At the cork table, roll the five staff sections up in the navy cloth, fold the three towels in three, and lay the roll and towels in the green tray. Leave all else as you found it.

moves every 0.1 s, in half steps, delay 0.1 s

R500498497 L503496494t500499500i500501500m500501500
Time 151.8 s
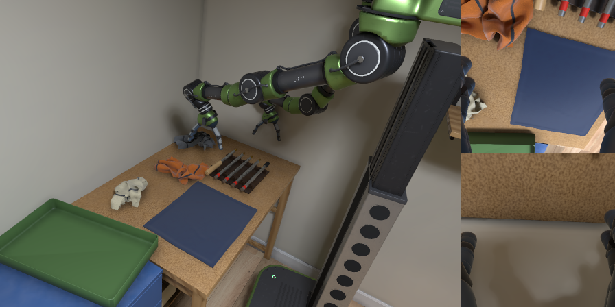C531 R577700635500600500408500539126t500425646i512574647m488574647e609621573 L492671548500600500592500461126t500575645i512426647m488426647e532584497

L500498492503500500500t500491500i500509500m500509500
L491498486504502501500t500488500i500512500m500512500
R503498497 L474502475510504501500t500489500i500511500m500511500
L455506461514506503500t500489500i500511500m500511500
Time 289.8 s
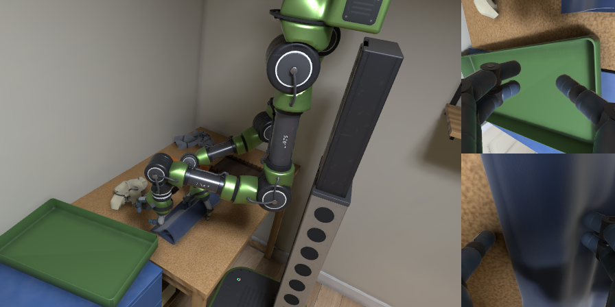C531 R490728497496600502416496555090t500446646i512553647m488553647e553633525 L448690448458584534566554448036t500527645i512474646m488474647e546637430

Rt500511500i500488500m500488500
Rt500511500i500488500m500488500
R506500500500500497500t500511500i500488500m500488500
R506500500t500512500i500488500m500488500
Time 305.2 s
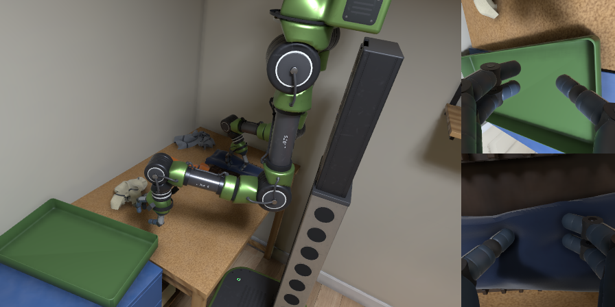C531 R534723583498600501414498551046t500468645i512530646m488531646e578638535 L448690448458584534566554448036t500527645i512474646m488474647e546637430

Rt500504500i500495500m500495500
Rt500504500
Rt500504500i500496500m500495500
Rt500504500i500496500
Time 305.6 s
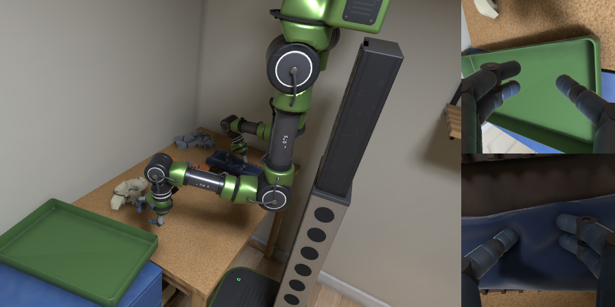C531 R534723583498600501414498551040t500470645i512526646m488529646e578638535 L448690448458584534566554448036t500527645i512474646m488474647e546637430

Rt500505500i500496500m500495500
Ri500496500
Rt500505500i500495500m500495500
Rt500505500
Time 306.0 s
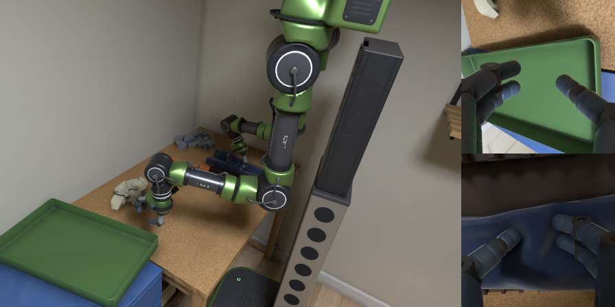C531 R534723583498600501414498551033t500474646i512522646m488526646e578638535 L448690448458584534566554448036t500527645i512474646m488474647e546637430

Rt500505500i500495500m500495500
Rt500505500i500495500m500495500
Rt500506500i500495500m500495500
Rt500506500i500495500m500495500
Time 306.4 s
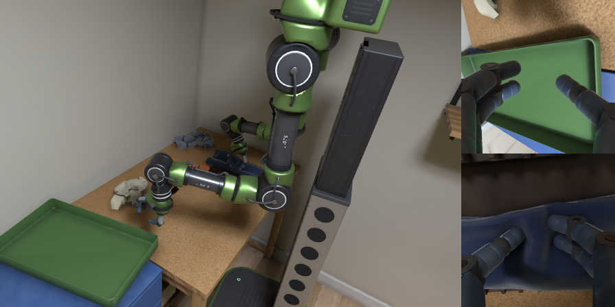C531 R534723583498600501414498551026t500477646i512517647m488523647e578638535 L448690448458584534566554448036t500527645i512474646m488474647e546637430

Rt500506500i500495500m500495500
Rt500507499i500495500m500495500
Rt500502499i500494500m500494500
Ri500494500m500494500
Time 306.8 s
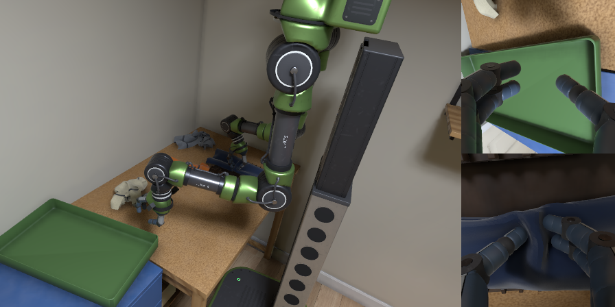C531 R534723583498600501414498551019t500481646i512513647m488520647e578638535 L448690448458584534566554448036t500527645i512474646m488474647e546637430

Ri500493499m500494499
Ri500493499m500494499
Ri500493499m500494499
Ri500493499m500495500
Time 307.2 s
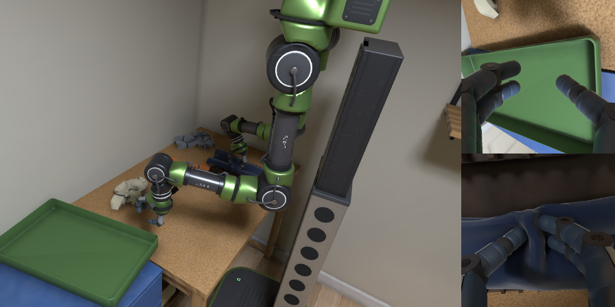C531 R534723583498600501414498551016t500479646i512508648m488516647e578638535 L448690448458584534566554448036t500527645i512474646m488474647e546637430

Ri500493499m500495500
Rm500495500
Rm500494500
Rm500494500
Rm500494499
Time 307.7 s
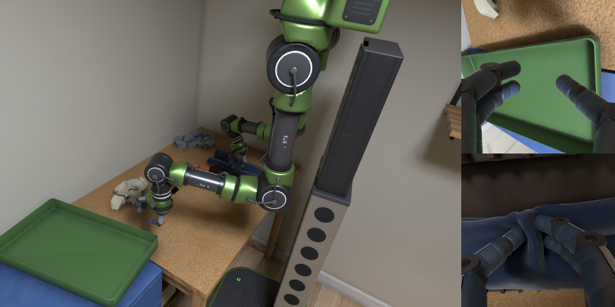C531 R534723583498600501414498551012t500479646i512505648m488512647e578638535 L448690448458584534566554448036t500527645i512474646m488474647e546637430

Rt500509497i500491496m500493497
Rt500517493i500485492m500488494
Rt500524489i500480489m500484492
Rt500521491
Rm500488495
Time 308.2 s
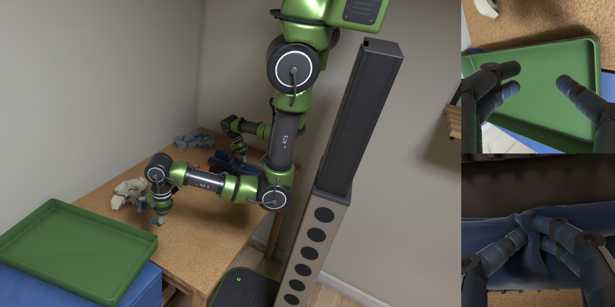C531 R534723583498600501414498551004t500483644i512502647m488506645e578638535 L448690448458584534566554448036t500527645i512474646m488474647e546637430

hold
hold
hold
R504498499501500501500
R504494499503500503500
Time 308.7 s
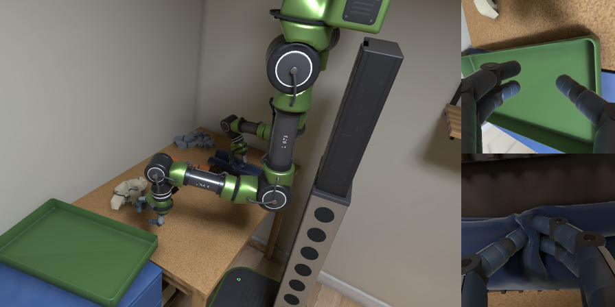C531 R534723583498600501414498551004t500483644i512502647m488505645e578638535 L448690448458584534566554448036t500527645i512474646m488474647e546637430

R506486500503500506500
R507476501504500510500
R511466503507500513500
R513462504509500514500
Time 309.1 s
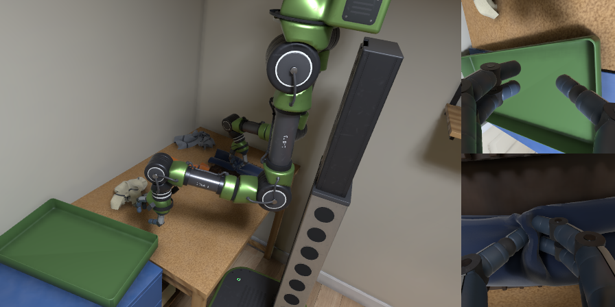C531 R535720584494600503414494551003t500483644i512502647m488505645e582638532 L448690448458584534566554448036t500527645i512474646m488474647e546637430

R513464507507500513500
R511468508507500513500
R509476508506500508500
R509484506504500507500
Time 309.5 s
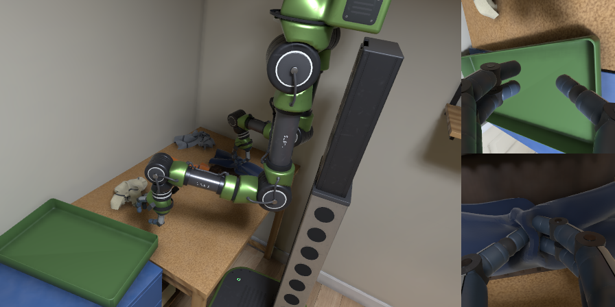C531 R536715585488599507415486551003t500483644i512503647m488505645e585637528 L448690448458584534566554448036t500527645i512474646m488474647e546637430

R504490504503500503500
hold
hold
hold
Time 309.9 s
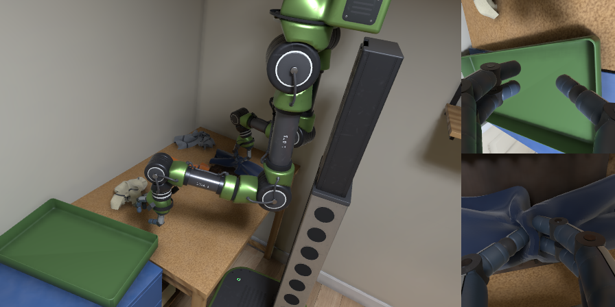C531 R537713586485598509415483550003t500484644i512503647m488505645e586637526 L448690448458584534566554448036t500527645i512474646m488474647e546637430

R504496501499500501500
R506494503499498504500
R509492506497498508500
R511490508494498511500
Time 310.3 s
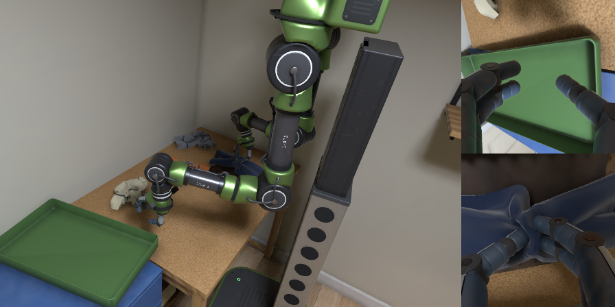C531 R537712586484598508415482550003t500484644i512503647m488505645e586637526 L448690448458584534566554448036t500527645i512474646m488474647e546637430

R514488514492498514500
R517490517492496517500
R517492520490496518500
R518496521489496517500
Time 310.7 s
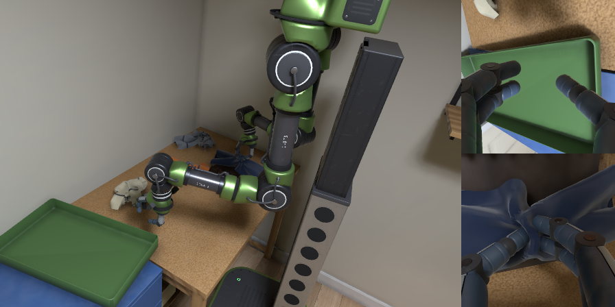C531 R539711588475597503416477550003t500484644i512503647m488505645e586637525 L448690448458584534566554448036t500527645i512474646m488474647e546637430

R517498523487496516500
R518500521489494514500
R517502523487494513500
R517502523487494513500i500481490
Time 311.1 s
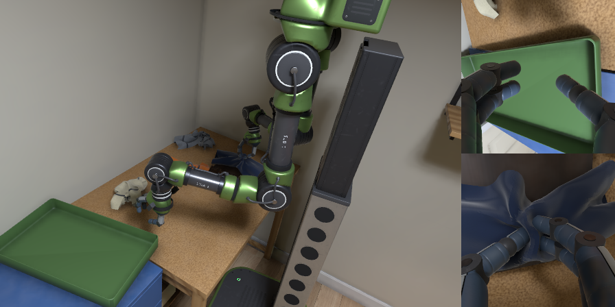C531 R542711593465593494417472549003t500484644i512503647m488505645e583637528 L448690448458584534566554448036t500527645i512474646m488474647e546637430

R518504521487494513500
R517504520489496511500
R513506515492496509500
R509504511494498506500
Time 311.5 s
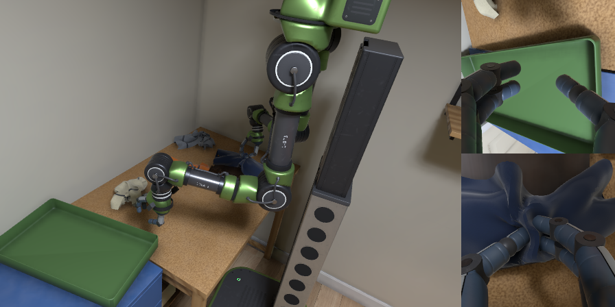C531 R544712595459590487418470549003t500484644i512503647m488505645e581638531 L448690448458584534566554448036t500527645i512474646m488474647e546637430

R506502506
hold
hold
hold
R503498503501500499500
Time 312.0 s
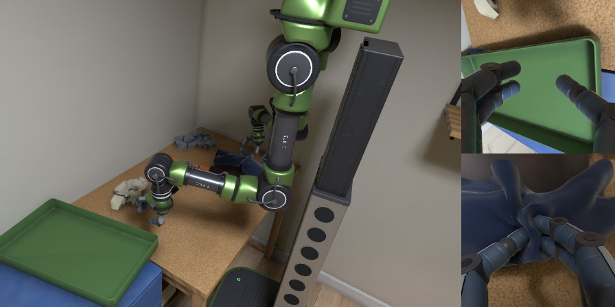C531 R545712596458589485418469549003t500484644i512503647m488505645e581638533 L448690448458584534566554448036t500527645i512474646m488474647e546637430

R506496506503500497500
R509494511504502496500
R513492515507502493500
R517490523508504491500
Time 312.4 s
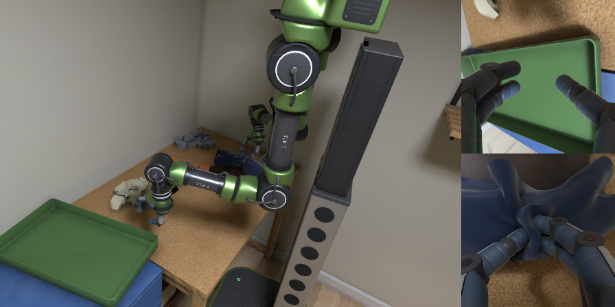C531 R546712598460591488418470549003t500484644i512503647m488505645e581638534 L448690448458584534566554448036t500527645i512474646m488474647e546637430

R520490525511504489500
R520492528511504489500
R520494528511504489500
R520494528511504489500
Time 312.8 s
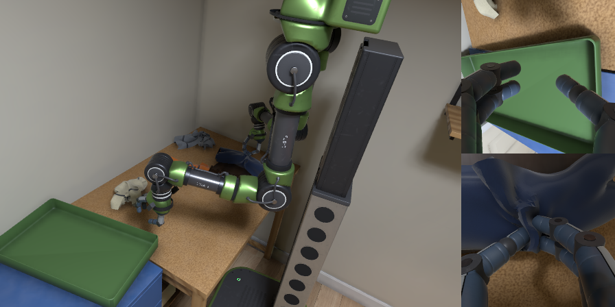C531 R548711602465593493417472549003t500484644i512503647m488506645e580638534 L448690448458584534566554448036t500527645i512474646m488474647e546637430

R520496528511504489500
R520498528510504487500
R519502527510504487500
R519506527508504486500
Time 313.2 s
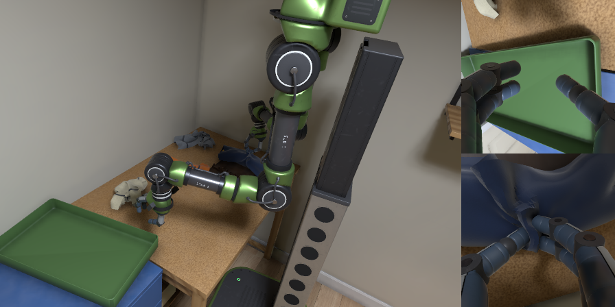C531 R552710607471596499417475549003t500484644i512502647m488506645e580638535 L448690448458584534566554448036t500527645i512474646m488474647e546637430

R519508527508502486500
R519512527508502486500
R519514527508502489500
R517516525508504489500
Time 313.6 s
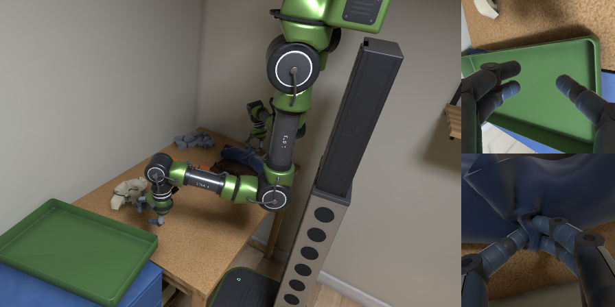C531 R555713612480598505416480550003t500484644i512502647m488506645e579637538 L448690448458584534566554448036t500527645i512474646m488474647e546637430

R516516521507504490500
R513512515506502491500
R510510510
R507506507503500497500
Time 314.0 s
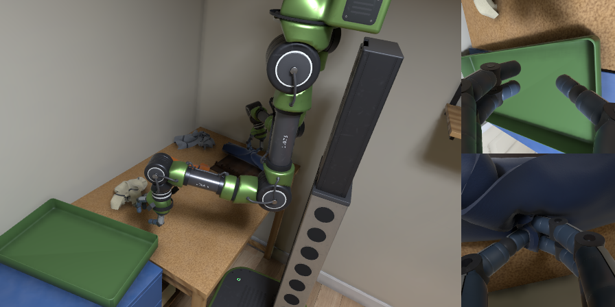C531 R557715615484598508415482550003t500484644i512502647m488506645e578637540 L448690448458584534566554448036t500527645i512474646m488474647e546637430

hold
hold
hold
hold
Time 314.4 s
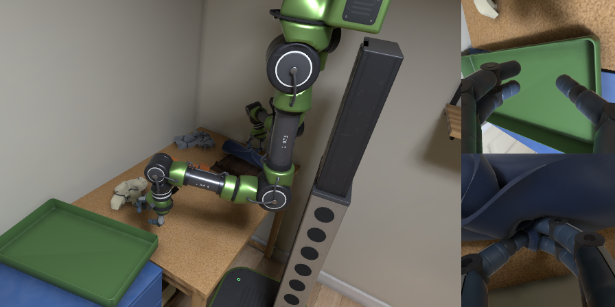C531 R557715616485598508415483550003t500484644i512502647m488506645e578637540 L448690448458584534566554448036t500527645i512474646m488474647e546637430

hold
hold
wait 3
R503498500t500522489i500479488m500486492
R503494500503500500500t500523489m500485492
